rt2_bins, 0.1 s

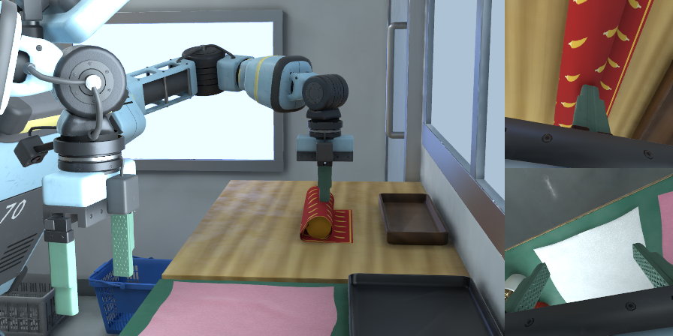R 438 -362 137, 0 0 -100, 0 100 0, 110. L 514 443 62, 0 0 -100, 98 18 0, 0. Base. Camera 813 -1035 391, -29 94 -18, 96 29 -1

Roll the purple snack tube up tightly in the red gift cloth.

0 128 128 128 128 128 128 0 134 129 131 128 128 128 255 128 128 128
